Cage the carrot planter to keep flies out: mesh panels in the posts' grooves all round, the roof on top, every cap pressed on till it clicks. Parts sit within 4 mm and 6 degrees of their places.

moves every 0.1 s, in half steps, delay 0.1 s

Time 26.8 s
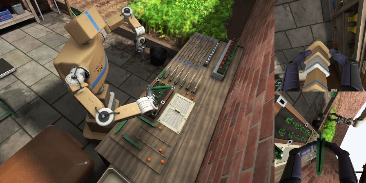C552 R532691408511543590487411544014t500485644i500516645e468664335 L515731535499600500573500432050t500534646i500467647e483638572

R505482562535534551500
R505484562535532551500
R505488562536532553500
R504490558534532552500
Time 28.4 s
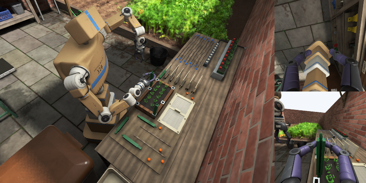C552 R539703455560500580580498440014t500485644i500516645e452717369 L515731535499600500573500432050t500534646i500467647e483638572

R497518499
hold
hold
hold
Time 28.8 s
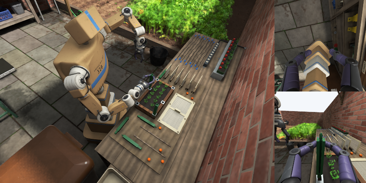C552 R539709456561500579579501439014t500485644i500516645e450719371 L515731535499600500573500432050t500534646i500467647e483638572

L497496499
hold
R498498494 L497494497
R500498494
L497494497
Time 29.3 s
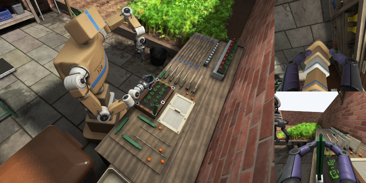C552 R540709455561501579579501439014t500485644i500516645e450719371 L515731535499600500573500432050t500534646i500467647e483638572

hold
Rt500534478i500450461
hold
R497500497501498497500
R497504499
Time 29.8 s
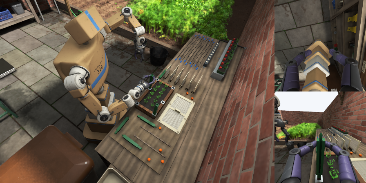C552 R540709455561500579579501439014t500485644i500516645e450719371 L515731535499600500573500432050t500534646i500467647e483638572

R497506499501498497500
R497508499500498500500
R497508499
R497508499
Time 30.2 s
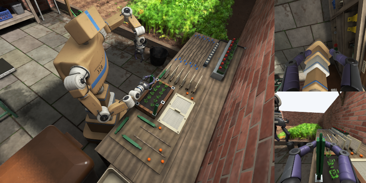C552 R540711455560500580580500440014t500485644i500516645e450719371 L515731535499600500573500432050t500534646i500467647e483638572

R497508499
R497508499
R497508499
R497508497
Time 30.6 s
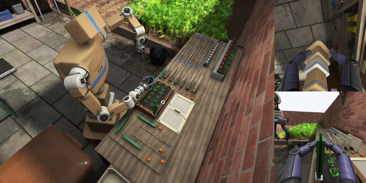C552 R540713455560500580580500440014t500485644i500516645e449719371 L514731535499600500573500432050t500534646i500467647e483638572

R497508497
R497508499
R497508499
R497508499
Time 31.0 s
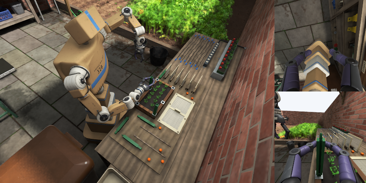C552 R540715455560500580580500440014t500485644i500516645e449719371 L515731535499600500573500432050t500534646i500467647e483638572

R497508499
R497508499
R499508496
R499508496
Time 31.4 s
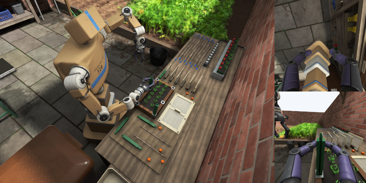C552 R540718455560500580580500440014t500485644i500516645e449720372 L515731535499600500573500432050t500534646i500467647e483638572

R497504499
R497502499
hold
R497496499
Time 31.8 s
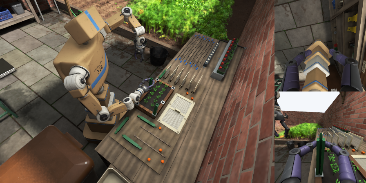C552 R540719455560499580580500440014t500485644i500516645e448720372 L514731535499600500573500432050t500534646i500467647e483638572

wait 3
R497498497
hold
Rt500527485i500459473
Rt500510496i500484494
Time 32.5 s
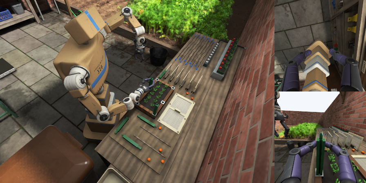C552 R540719455560500580580500440014t500485644i500516645e448720372 L514731535499600500573500432050t500534646i500467647e483638572

Rt500499500i500501500
Rt500497500i500503500
Rt500495500i500504500
Rt500491500i500508500
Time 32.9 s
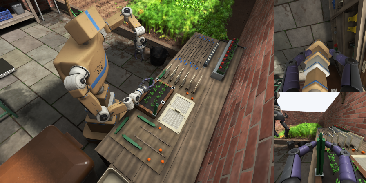C552 R540719455560500580580500440022t500481644i500520646e448720372 L515731535499600500573500432050t500534646i500467647e483638572

Rt500491501i500508501
Ri500506501
R497496497
R489496487t500499501
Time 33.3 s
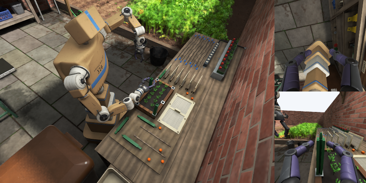C552 R540719455560500580580500440037t500473645i500527647e448720372 L515731535499600500573500432050t500534646i500467647e483638572

R480496475
R476494468
R476484468
R486458473500502500500
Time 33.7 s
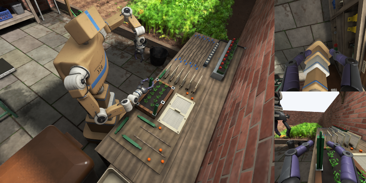C552 R536718450560500580580500440038t500472646i500527647e445720368 L514731535499600500573500432050t500534646i500467647e483638572

R501434474499504503500
R524422461495510508500
R547422442489518517500
R565442426487526524500
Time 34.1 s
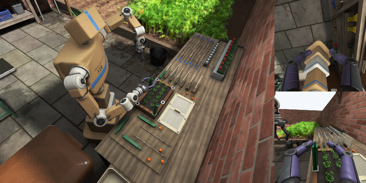C552 R541703441565507575575503434038t500472646i500527647e449716362 L514731535499600500573500432050t500534646i500467647e483638572

R576468411485532529500
R578492404486536533500
R572508399489538534500
R561520399490538536500
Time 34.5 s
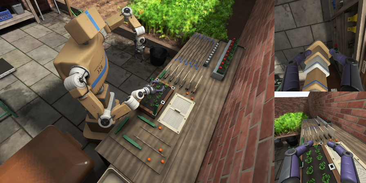C552 R558702421578530556555511417038t500472646i500527647e460706357 L515731535499600500573500432050t500534646i500467647e483638572

R552526398492538537500
R544532399493540539500e539466509
R532540401495542538500e537480531
R519546410497540539500e535488545
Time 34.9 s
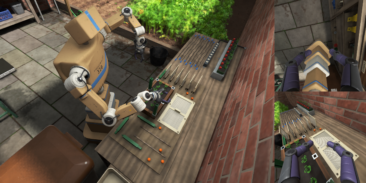C552 R567708402579551534530517406038t500472646i500527647e466700356 L515731535499600500573500432050t500534646i500467647e483638572

R507548414498538541500e534486547
R497552422499538543500e533484550
R487554430500538542500e530484547
R476556440501536544500e525484540
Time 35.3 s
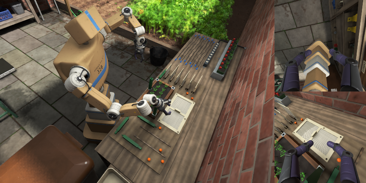C552 R568721381565575512493521402038t500472646i500527647e474697367 L515731535499600500573500432050t500534646i500467647e483638572

R466558448502534546500e520484533
R458556460502532546500e517486528
R449554472504530545500e512490521
R443554482504528545500e511492517
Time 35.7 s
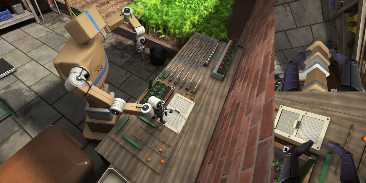C552 R560734372539592502464517408038t500472646i500527647e477695374 L515731535499600500573500432050t500534646i500467647e483638572

R439554490502526546500e510488511
R440548498501522544500
R446540503501516538500
R459534504501510527500
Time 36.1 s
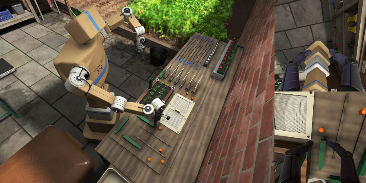C552 R549744370511599499448505415038t500472646i500527647e478693375 L515731535499600500573500432050t500534646i500467647e483638572

R474524503502506516500
R485512501501502508500
hold
hold
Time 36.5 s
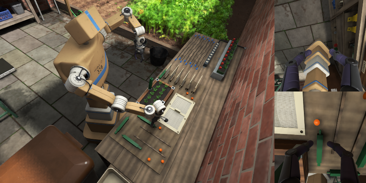C552 R544749371500600500444500417038t500472646i500527647e479691375 L515731535499600500573500432050t500534646i500467647e483638572

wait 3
R494496502
hold
R494498502
hold
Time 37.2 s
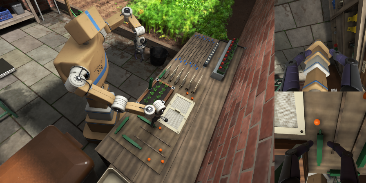C552 R544749371500600500444500417038t500472646i500527647e479692375 L515731535499600500573500432050t500534646i500467647e483638572

hold
R496504499
R496516499
R494530500
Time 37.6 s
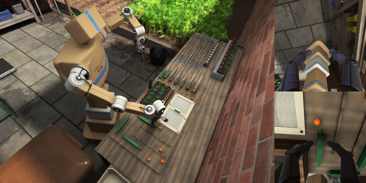C552 R544751371500600500445500417038t500472646i500527647e479692375 L515731535499600500573500432050t500534646i500467647e483638572

R494536502
R496534501
R496528501t500506500i500494500
R496520499t500512500i500488500
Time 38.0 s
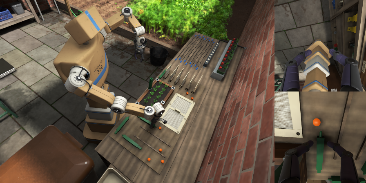C552 R544758372500600500444500417038t500473646i500527647e479692374 L515731535499600500573500432050t500534646i500467647e483638572

R496516499t500512500i500488500
Rt500504499i500494498
R496500499t500516493i500476489
Rt500527486i500461477
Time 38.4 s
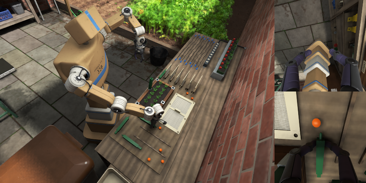C552 R544761372500600500444500417017t500483646i500517646e479692374 L514731535499600500573500432050t500534646i500467647e483638572

Rt500535478i500453466
Rt500536476i500452463
hold
Ri500451463
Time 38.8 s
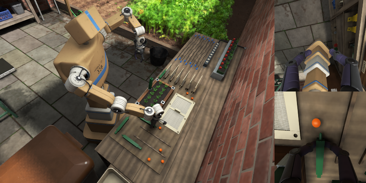C552 R544761372500600500444500417014t500485644i500516645e479693374 L515731535499600500573500432050t500534646i500467647e483638572

Rt500535477i500451462
R496494499 L498496501
R496482499 L500492506500500494500
R494466500 L505486513500500487500
R494446502 L510476528498500477500
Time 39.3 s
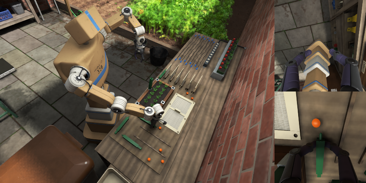C552 R544759371500600500444500417014t500485644i500516645e478693374 L515730536502600500573498432050t500534646i500467647e481638574

R494434502 L517468541497500469500
R496438501e512480504 L521460552496500461500
R496454499 L524456560496500455500
R496474499 L527454563498500452500
